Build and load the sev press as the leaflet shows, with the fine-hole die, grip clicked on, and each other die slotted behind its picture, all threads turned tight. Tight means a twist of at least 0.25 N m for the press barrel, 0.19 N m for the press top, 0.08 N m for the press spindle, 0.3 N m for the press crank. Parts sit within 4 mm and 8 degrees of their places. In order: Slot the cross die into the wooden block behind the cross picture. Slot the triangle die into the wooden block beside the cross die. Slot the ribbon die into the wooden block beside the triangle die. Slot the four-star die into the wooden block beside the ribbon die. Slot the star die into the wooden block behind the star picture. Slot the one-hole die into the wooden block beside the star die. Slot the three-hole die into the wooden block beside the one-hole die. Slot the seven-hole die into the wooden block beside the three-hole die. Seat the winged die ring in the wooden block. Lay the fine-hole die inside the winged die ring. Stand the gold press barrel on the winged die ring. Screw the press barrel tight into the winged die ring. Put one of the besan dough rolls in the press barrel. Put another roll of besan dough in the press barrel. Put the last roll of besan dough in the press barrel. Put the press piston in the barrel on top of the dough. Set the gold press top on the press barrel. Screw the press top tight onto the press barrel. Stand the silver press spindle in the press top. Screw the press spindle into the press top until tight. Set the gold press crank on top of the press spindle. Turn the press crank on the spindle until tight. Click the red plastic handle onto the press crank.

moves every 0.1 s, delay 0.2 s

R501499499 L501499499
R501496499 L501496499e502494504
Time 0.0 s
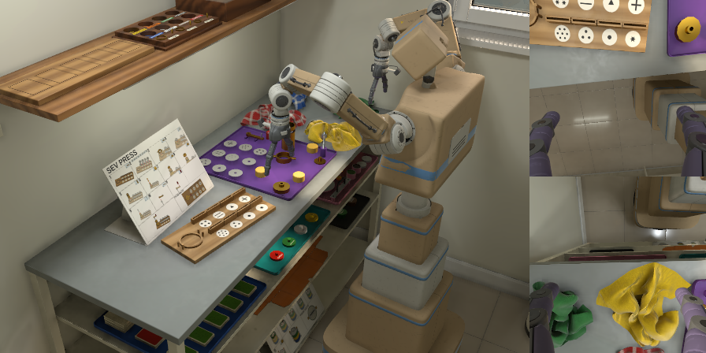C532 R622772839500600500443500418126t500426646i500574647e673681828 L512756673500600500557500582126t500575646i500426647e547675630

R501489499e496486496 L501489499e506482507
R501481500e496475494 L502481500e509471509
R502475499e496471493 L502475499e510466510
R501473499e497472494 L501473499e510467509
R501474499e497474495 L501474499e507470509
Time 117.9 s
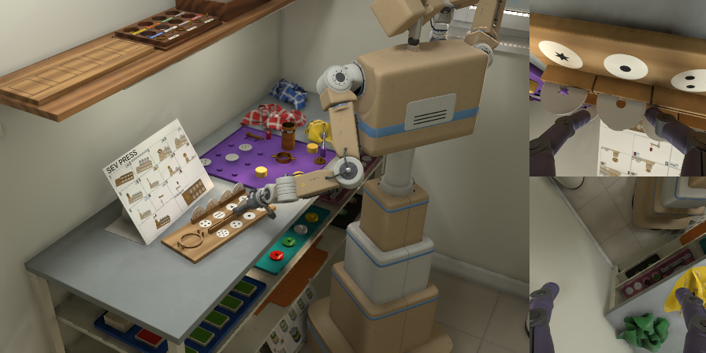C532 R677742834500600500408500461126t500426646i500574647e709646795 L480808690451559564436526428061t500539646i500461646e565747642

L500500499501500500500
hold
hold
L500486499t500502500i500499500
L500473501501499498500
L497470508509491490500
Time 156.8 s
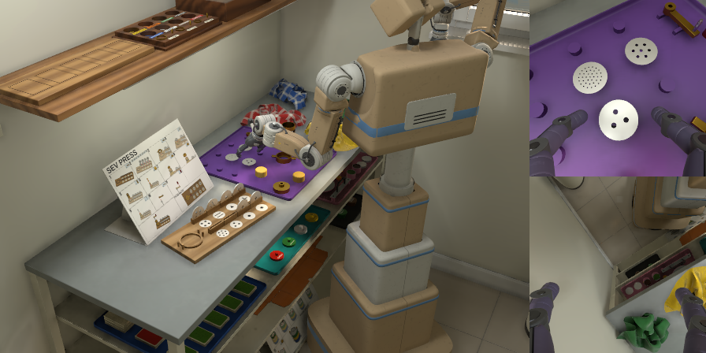C532 R677742834500600500408500461126t500426646i500574647e709646795 L484809781472581551587500549067t500543647i500459647e545766701

Lt500495499i500506499
L500499498t500497499i500497500
L499504498t500498500
L499510498501501500500
L499514498i500498500
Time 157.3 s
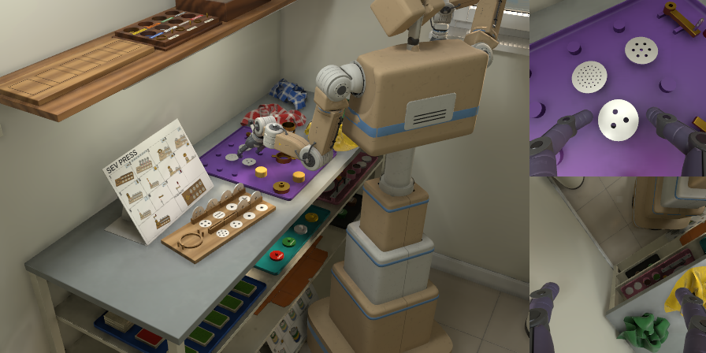C532 R677742834500600500408500461126t500426646i500574647e709646795 L484810781472581551587500549062t500540646i500462646e545766700

L499514498
L499512498
L500510498
L500505498
L500501499
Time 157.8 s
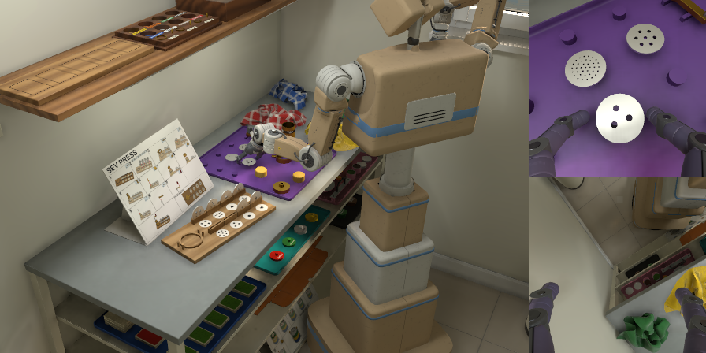C532 R677742834500600500408500461126t500426646i500574647e709646795 L484818781472581552588500548063t500541646i500461646e544766699

hold
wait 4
L500499500
hold
hold
hold
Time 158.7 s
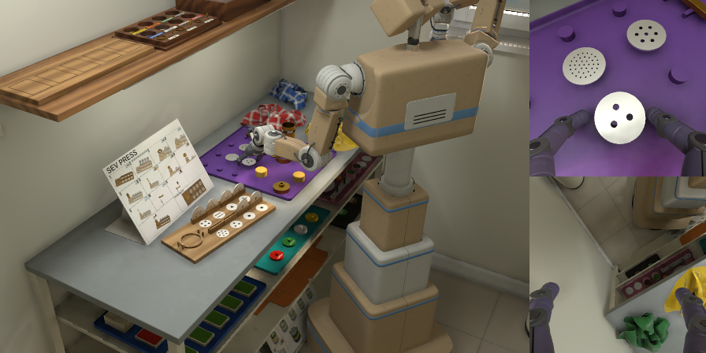C532 R677742834500600500408500461126t500426646i500574647e709646795 L484818781472581552588500548063t500541646i500461646e544766699

L501498499t500495500i500505500
L502498499
Lt500495500i500505500
Lt500495500i500505500
Lt500498500i500505500
Lt500496499i500506499
Lt500492498i500512498
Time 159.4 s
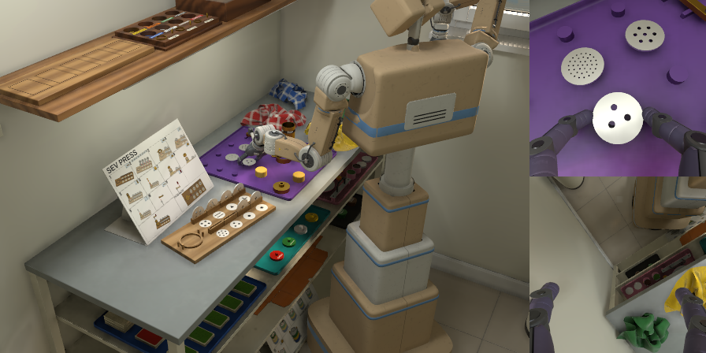C532 R677742834500600500408500461126t500426646i500574647e709646795 L484818781472581552588500548052t500534646i500466646e544766699

Lt500488497i500517496
hold
L500495499t500488498i500518496
L500491499
L500488499
L500487498t500490498i500514497
L500488499t500492499i500509499
L500492499t500500502i500497504
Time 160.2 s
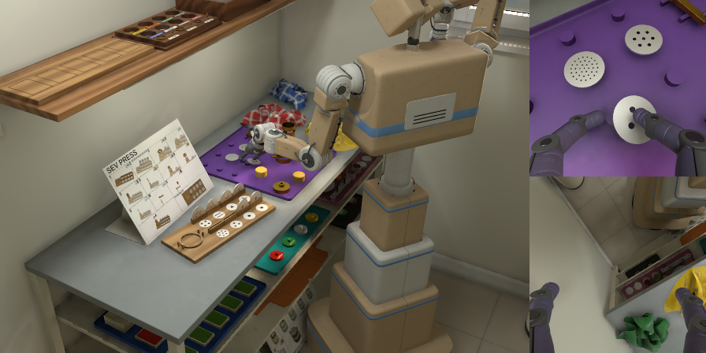C532 R677742834500600500408500461126t500426646i500574647e709646795 L484814781472581552588500548021t500522644i500484643e545766700

Lt500501503i500497504
Lt500500502i500499503
Lt500497501i500503501
Lt500495500i500504500
Lt500495500i500505500
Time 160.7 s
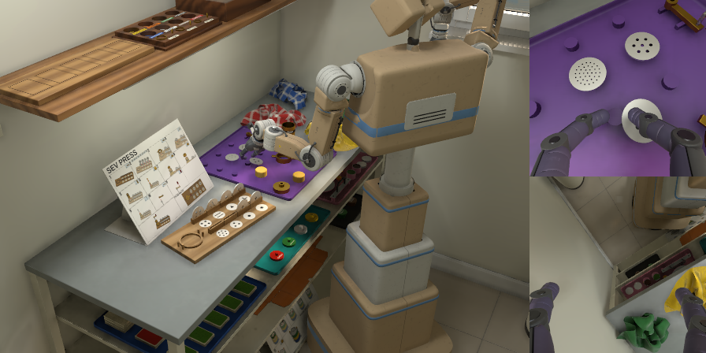C532 R677742834500600500408500461126t500426646i500574647e709646795 L484812781472581552588500548017t500518646i500484647e545766700

Lt500495500i500505500
Lt500495500i500505500
Lt500495500i500505500
Lt500495500i500505500
Lt500496500i500504500
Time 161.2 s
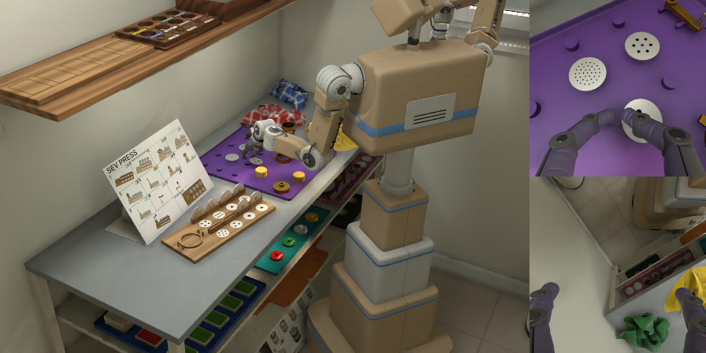C532 R677742834500600500408500461126t500426646i500574647e709646795 L484812781472581552588500548002t500510646i500491647e545766700

Lt500505503i500495503
Lt500525507i500476505
Lt500547505i500458505
Lt500551498i500443498
Lt500538493
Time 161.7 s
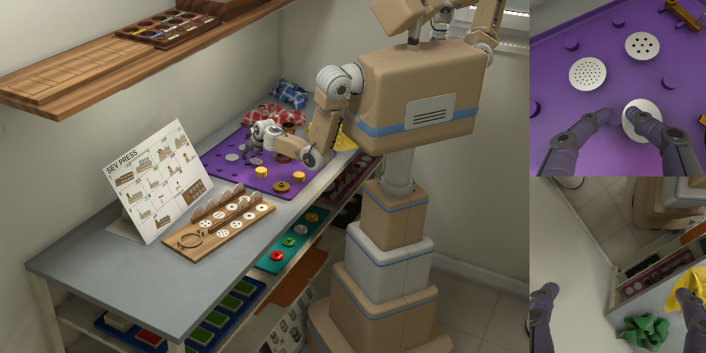C532 R677742834500600500408500461126t500426646i500574647e709646795 L484812781472581552588500548046t500534653i500472653e545766700

Lt500522494i500473494
Lt500508497i500488496
Lt500503499
Lt500502499
L500498499500499500500t500497500i500504500
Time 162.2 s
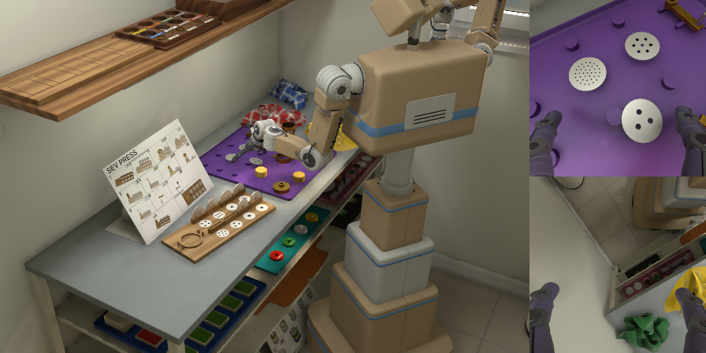C532 R677742834500600500408500461126t500426646i500574647e709646795 L484812781472581552588500548126t500573647i500427647e545766700

L502498500499493496500t500488500i500512500
L503498501497486491500t500488500
L505497504495478486500t500491499i500510499
L507497505494471484500t500494499i500510499
L509496506493466484500t500495500i500511500
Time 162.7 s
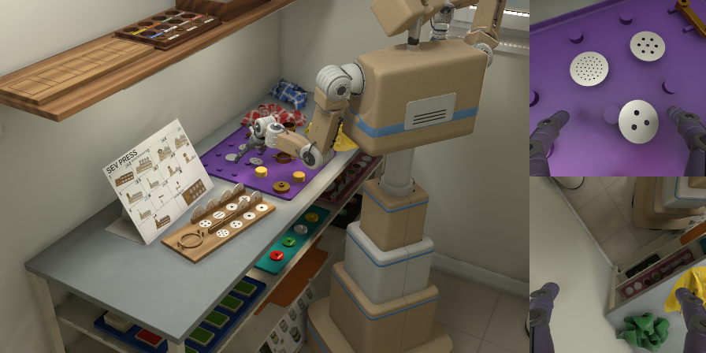C532 R677742834500600500408500461126t500426646i500574647e709646795 L486812782474587541572490568103t500560646i500441647e545765705

L508496505492465486500t500494500i500511500
L507497504491465488500t500493500i500512498
L507498505491464489500t500493500i500511494
L505500504492465492500t500492500i500513487
L504501503492468494500t500492498i500505493
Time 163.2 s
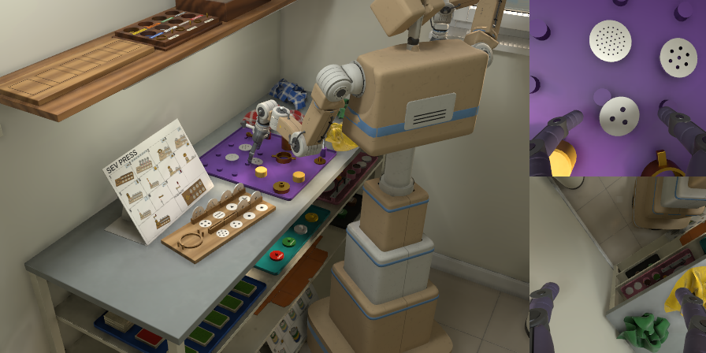C532 R677742834500600500408500461126t500426646i500574647e709646795 L490812784478597514520490598077t500551646i500458644e535759717

L503503501494477497500t500492495i500504493
L502504500496486498500t500492492
L502507499498494499500
L503509499t500496494
L503506499t500497496
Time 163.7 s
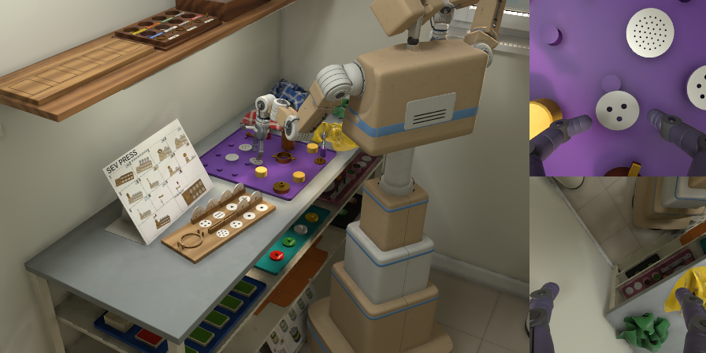C532 R677742834500600500408500461126t500426646i500574647e710646794 L492815785482598497481500598055t500538638i500466633e532752728

L501502499t500498496
Lt500499502i500504499
Lt500502502i500499500
Lt500499499i500501500
Lt500499496i500498500
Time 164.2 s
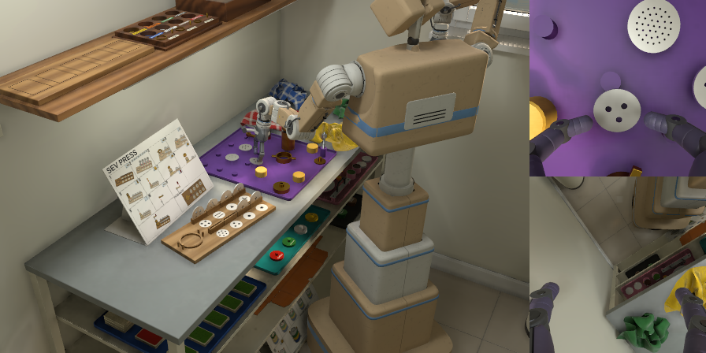C532 R677742834500600500408500461126t500426646i500574647e710646794 L492817785482598497482500598052t500536636i500467633e533752728

Li500499500
hold
hold
L499498498
hold
L500499498
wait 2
L500503498e498499501
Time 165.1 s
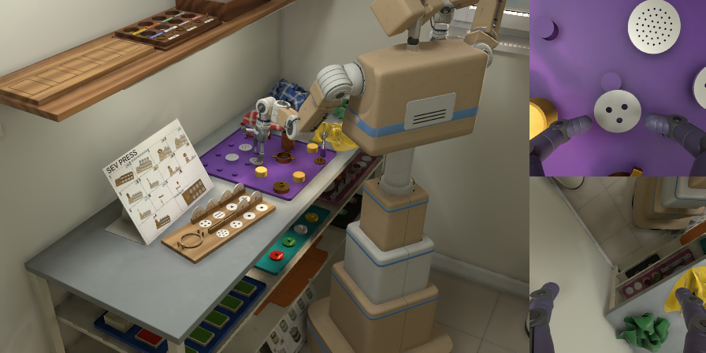C532 R677742834500600500408500461126t500426646i500574647e710646794 L492817785482598497482500598052t500535632i500466633e533753728

L500506498499500500500
L499507498
L498506499
L499504498
L500502499
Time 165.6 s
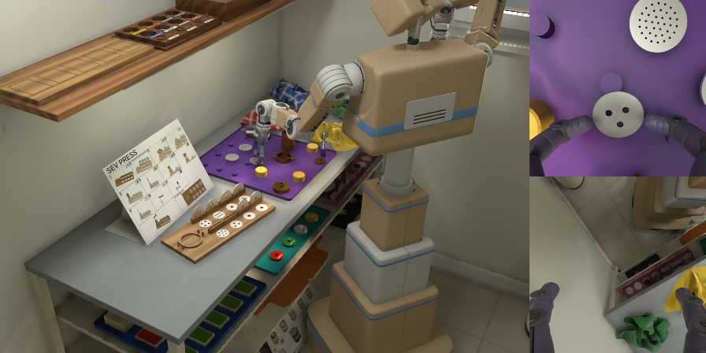C532 R677742834500600500408500461126t500426646i500574647e710646795 L491820785482598495482501598052t500535632i500466633e533752729

hold
hold
hold
L499499498t500495498i500505498
L499500498
Lt500498499i500499500
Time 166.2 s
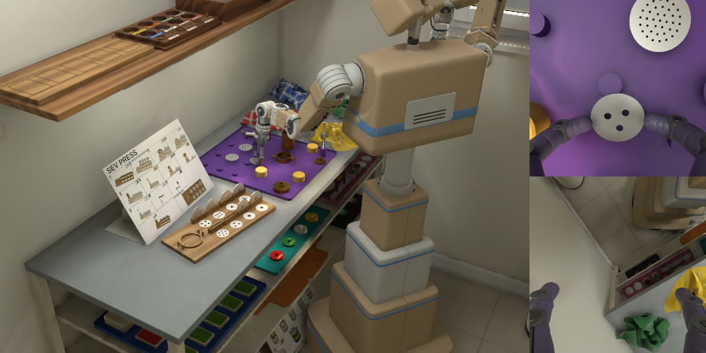C532 R677742834500600500408500461126t500426646i500574647e710646795 L491821785482598496482501598050t500534632i500467633e533752729

L500500498t500500501i500503500
Lt500498501i500505499
hold
Lt500497499i500505498
hold
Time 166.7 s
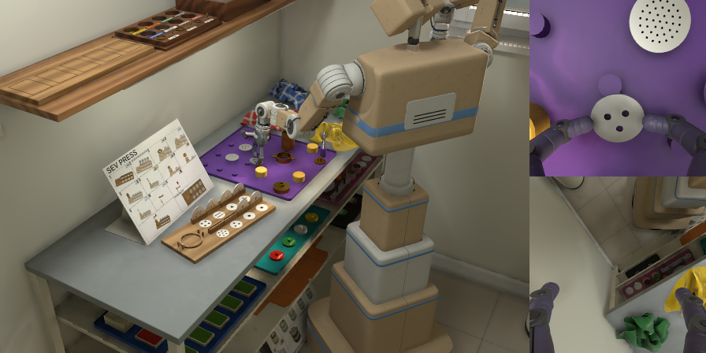C532 R677742834500600500408500461126t500426646i500574647e709646795 L491821785482598496482501598048t500533632i500468632e533752729

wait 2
L500499498
L500498498
hold
L500496499
L500495499
L500494498
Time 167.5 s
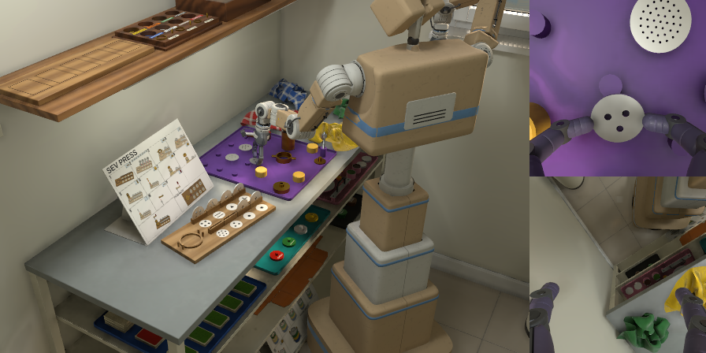C532 R677742834500600500408500461126t500426646i500574647e710646795 L491821785482598496482501598048t500533632i500468631e533752729

L500493498
L500492499
L500492499
hold
L500497498
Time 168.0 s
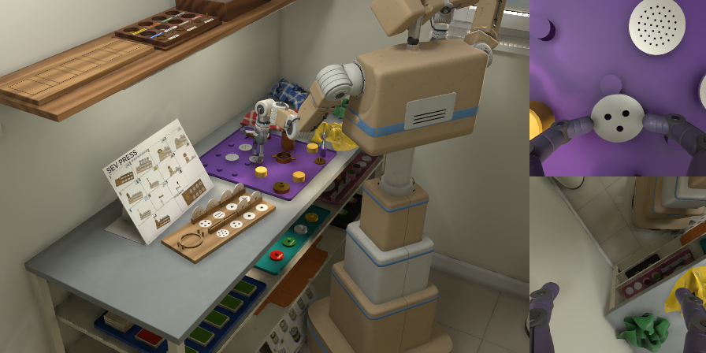C532 R677742834500600500408500461126t500426646i500574647e710646794 L491818785482598496482501598048t500533632i500468631e532752728

hold
hold
L497499497501503498500
L493499496501507496500
L491499495501509495500
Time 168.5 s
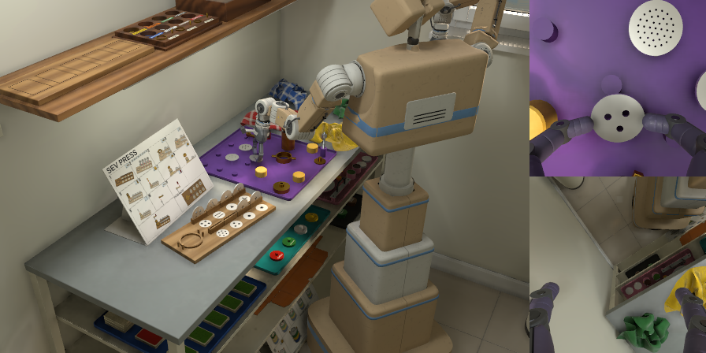C532 R677742834500600500408500461126t500426646i500574647e710646795 L491817785483598496484501599048t500533632i500468631e532752728

L491499495501510495500
L492499496501509495500
L492498496501509495500
L492498496501509495500
L492498495501509495500
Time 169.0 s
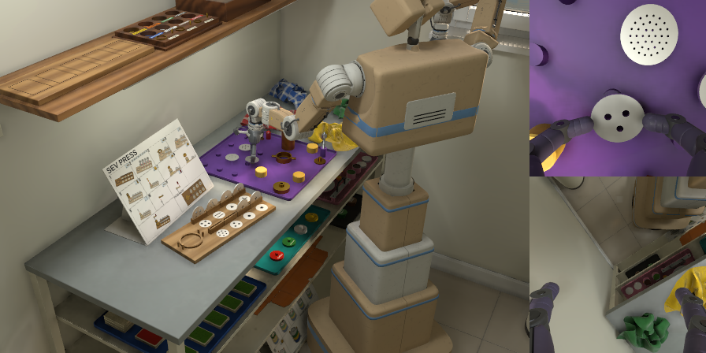C532 R677742834500600500408500461126t500426646i500574647e710646795 L486818783493600500503500600048t500533632i500468631e530751728

L492498496501509495500
L493499496501509495500
L495501497501506497500
L498503497
L500502498
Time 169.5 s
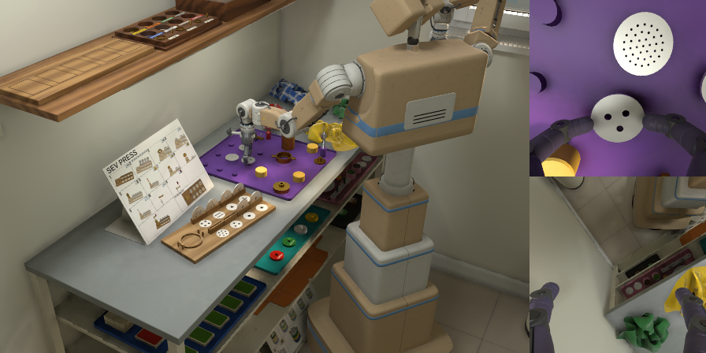C532 R677742834500600500408500461126t500426646i500574647e710646795 L482819782501600502517498599048t500533632i500468631e526748729

hold
hold
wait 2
L500499499
hold
L500499499
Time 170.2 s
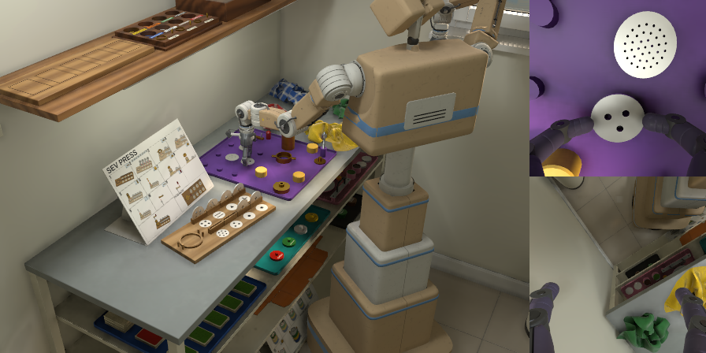C532 R677742834500600500408500461126t500426646i500574647e710646795 L482820782500600502516498599048t500533632i500468631e526748730

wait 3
Lt500498499i500502500
Lt500500501i500501500
Lt500502503i500498503
Li500497503
hold
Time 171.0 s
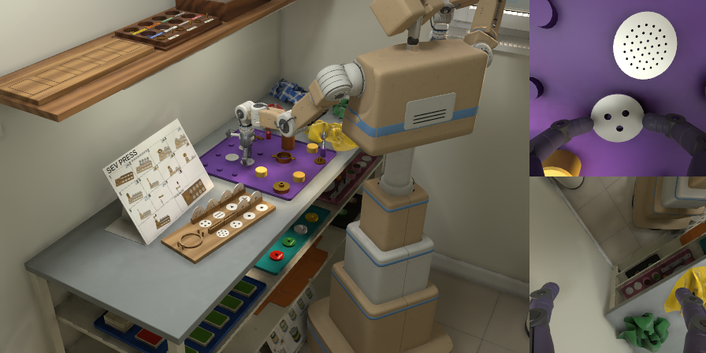C532 R677742834500600500408500461126t500426646i500574647e710646794 L482820782500600502516498599049t500533633i500468632e526748730

hold
Li500500501
hold
Lt500501500
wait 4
L502498499
hold
hold
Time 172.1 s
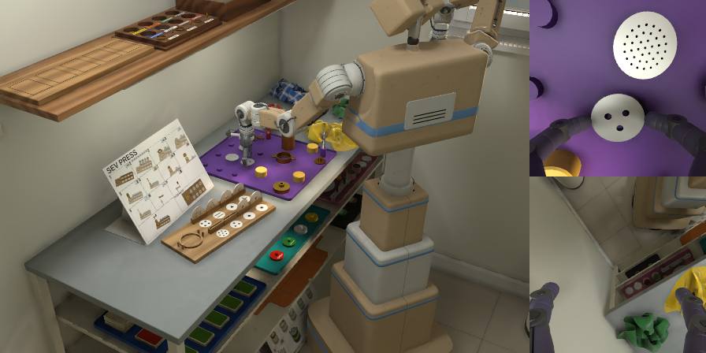C532 R677742834500600500408500461126t500426646i500574647e710646795 L482820782500600502516498599054t500536635i500465635e526748730

hold
L500495498
L500489498
L501482498
L501478499i500499500
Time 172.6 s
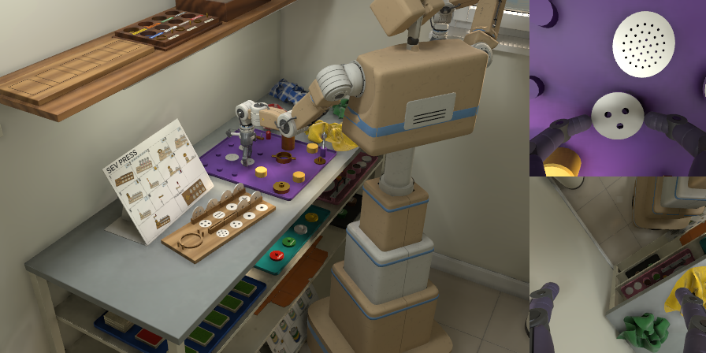C532 R677742834500600500408500461126t500426646i500574647e710646795 L482817782500600502516498599054t500536635i500465635e526749729

L501479499
L500482498
L500489498
L500495499
hold
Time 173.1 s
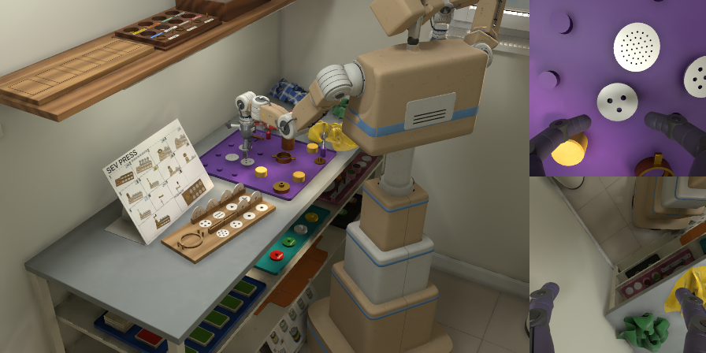C532 R677742834500600500408500461126t500426646i500574647e710646795 L483809782500600502516498599054t500536635i500465635e526750728

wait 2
Lt500505504i500495504
Lt500517510i500483510
Lt500527511i500471511
Lt500528507i500474508
Lt500518502i500479502
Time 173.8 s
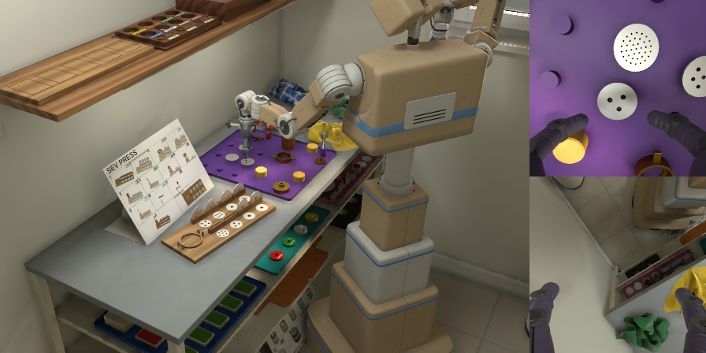C532 R677742834500600500408500461126t500426646i500574647e710646794 L483809782500600502516498599079t500548643i500453643e526749728

Lt500511499
hold
hold
hold
L501498498503504504500t500495501i500506500
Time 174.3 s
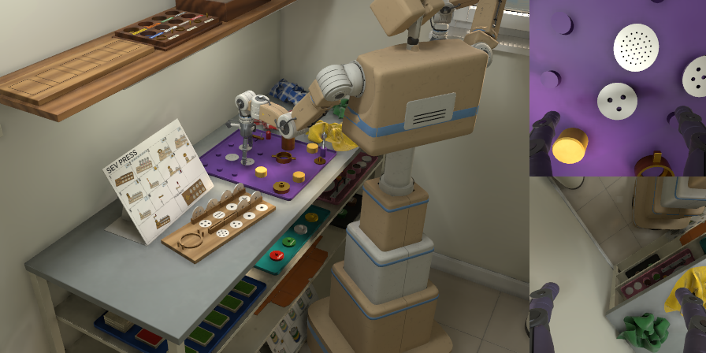C532 R677742834500600500408500461126t500426646i500574647e710646795 L483809782500600502516498599126t500574646i500426647e526749728

L501498497506509508500t500487500i500512500
L502499497508515512500t500488500i500511500
L503500497510519516500t500491499i500510499
L503501497510522517500t500494500i500510500
L503501497510524518500t500495500i500511500
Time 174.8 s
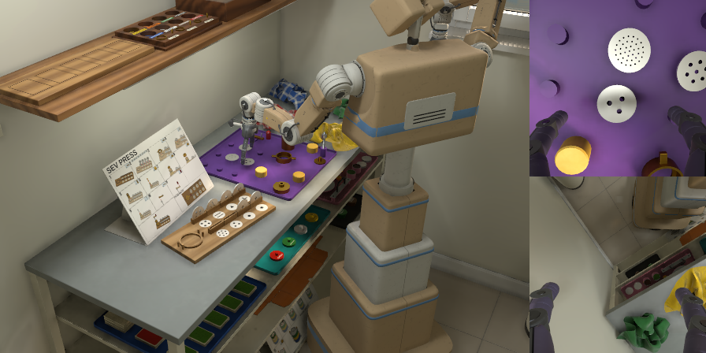C532 R677742834500600500408500461126t500426646i500574647e710646794 L483809781488599512533493594107t500562646i500438647e533757719

L501499497510526518500t500495500i500511500e517515467
L500497497509527517500t500494500i500511500
L500494497508527515500t500493500i500511500
L499493497507525512500t500492500i500505500
L499500497506519508500t500492500i500504500
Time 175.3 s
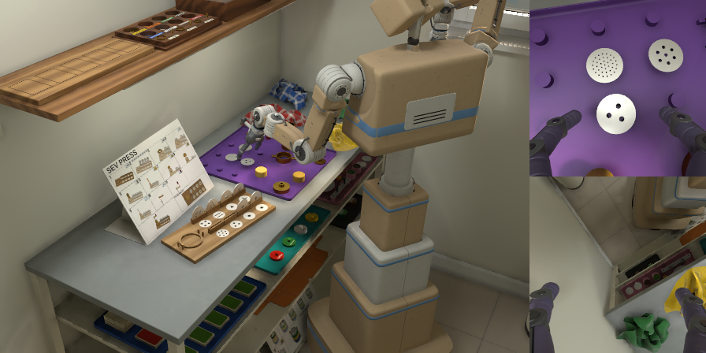C532 R677742834500600500408500461126t500426646i500574647e709646795 L483807781470586541577496564079t500551646i500456647e542765703

L500508498504511504500t500492500
L500507499t500501500i500506499
Lt500493499i500517497
Lt500496500i500505500
Lt500497500i500495501
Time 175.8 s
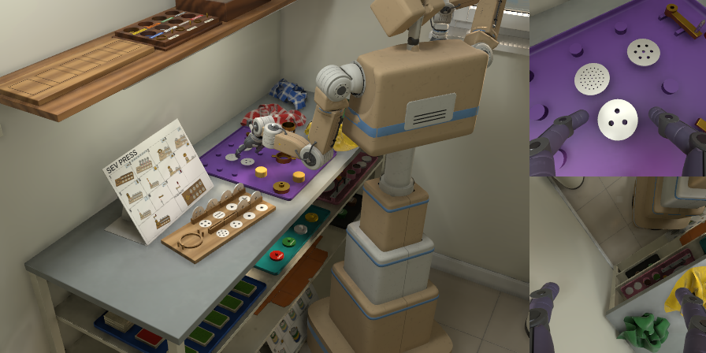C532 R677742834500600500408500461126t500426646i500574647e709646795 L483809781472581552588500548061t500543646i500465646e546765702

hold
Lt500501500
hold
hold
hold
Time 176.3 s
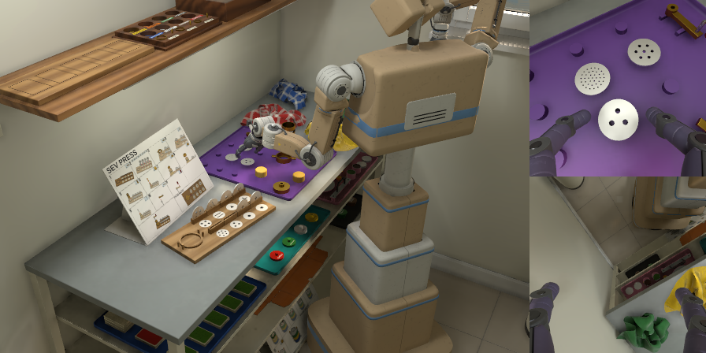C532 R677742834500600500408500461126t500426646i500574647e709646795 L483809781472581552588500548063t500540646i500461647e546765702

L500505499
L499511499
L499514499499500501500
L500515499
L500514498
L500511498
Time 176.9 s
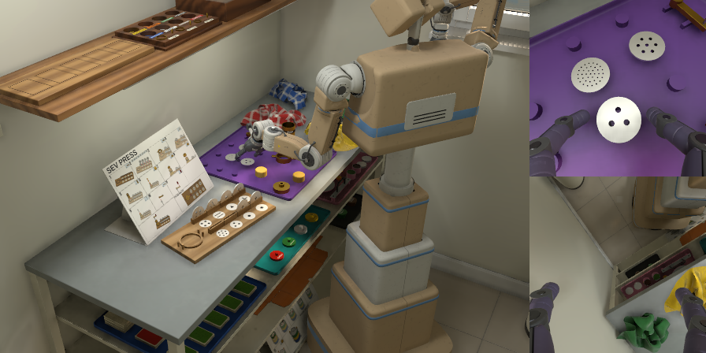C532 R677742834500600500408500461126t500426646i500574647e709646795 L482815781471581551588501548063t500540646i500461647e544765701

hold
hold
L501499499
hold
Lt500495500i500505500
hold
